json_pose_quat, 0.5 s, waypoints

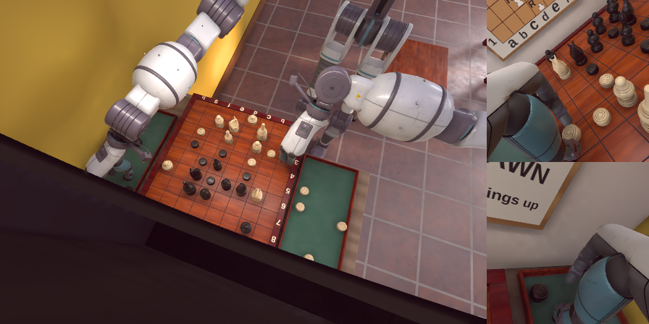R 913 -446 44, 12 -6 -99, 88 -46 13, 20, tips 22 30 154, 23 86 155, 8 55 93. L 560 -17 73, 0 -1 -100, -100 -3 0, 12, tips 21 -35 154, 23 -79 155, 9 -54 86. Base. Camera 890 30 754, -31 -21 -93, -53 85 -1
{"right": {"position": [0.913, -0.446, 0.044], "rotation": [0.055, 0.853, 0.518, 0.035], "gripper": 0.020, "thumb": [0.022, 0.030, 0.154], "index": [0.023, 0.086, 0.155], "middle": [0.008, 0.055, 0.093]}, "left": {"position": [0.560, -0.017, 0.073], "rotation": [0.001, 0.719, -0.695, 0.004], "gripper": 0.012, "thumb": [0.021, -0.035, 0.154], "index": [0.023, -0.079, 0.155], "middle": [0.009, -0.054, 0.086]}, "base": [0.000, 0.000, 0.000]}

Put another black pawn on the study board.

{"right": {"position": [0.899, -0.450, 0.057], "rotation": [0.023, 0.854, 0.519, 0.017], "thumb": [0.021, 0.030, 0.154], "index": [0.022, 0.086, 0.154]}, "left": {"position": [0.560, -0.018, 0.073], "gripper": 0.000, "thumb": [0.022, -0.040, 0.153], "index": [0.024, -0.074, 0.154]}}
